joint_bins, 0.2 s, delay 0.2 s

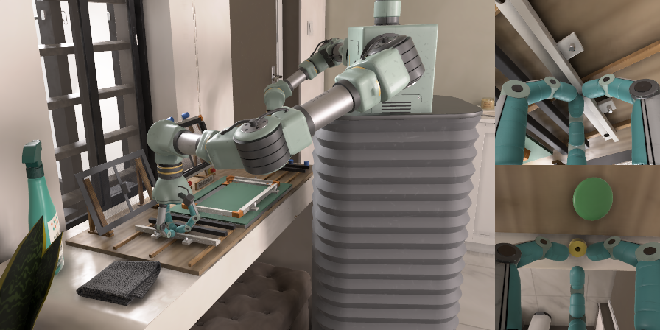R joints 93 84 -126 107 -111 62 -126, 338 -478 18, 4 12 -99, 65 -76 -7, 24, tips 0 -20 133, 18 10 133, -18 10 133. L joints 64 36 -73 81 -144 105 77, 553 245 27, 0 0 -100, 36 93 0, 5, tips 0 15 133, 8 -5 131, -6 -5 132. Torso joints 396. Base. Camera 277 1268 504, 9 -96 -28, -100 -8 -3

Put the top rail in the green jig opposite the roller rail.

128 128 128 128 128 128 128 43 128 128 128 128 128 128 128 128 128 131 129 128 132 129 132 128 0 128 128 128 127 129 127 128 128 128 128 128 128 128
